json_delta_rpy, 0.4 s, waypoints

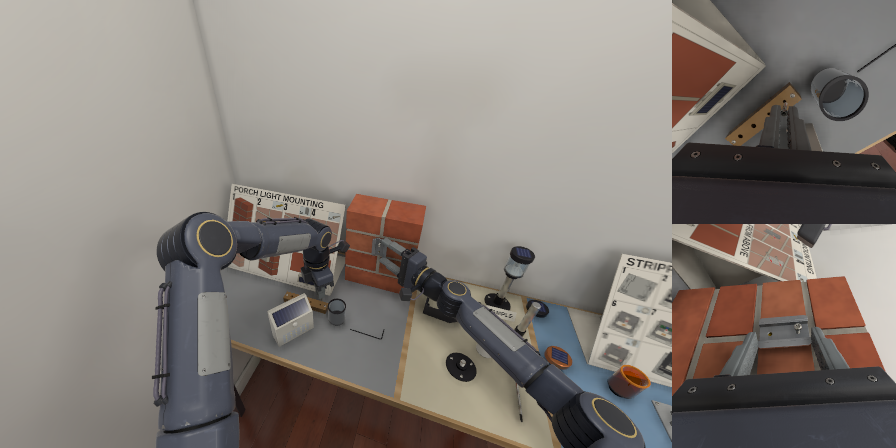R 696 100 183, 52 86 0, -1 1 100, 63. L 575 262 76, 3 -2 -100, -71 -70 0, 8. Base. Camera 56 29 746, 76 27 -59, 33 -94 0

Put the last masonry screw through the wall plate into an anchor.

{"right": {"position": {"x": 1.0, "y": 0.4, "z": -0.2}, "rotation": {"roll": 0.0, "pitch": 0.1, "yaw": -0.2}, "grip": 0.49}, "left": {"position": {"x": 9.5, "y": -36.7, "z": 34.9}, "rotation": {"roll": -18.1, "pitch": -19.5, "yaw": 4.6}, "grip": 0.00}, "base": {"forward": 0.2, "left": 0.0, "turn_left": 0.0}}
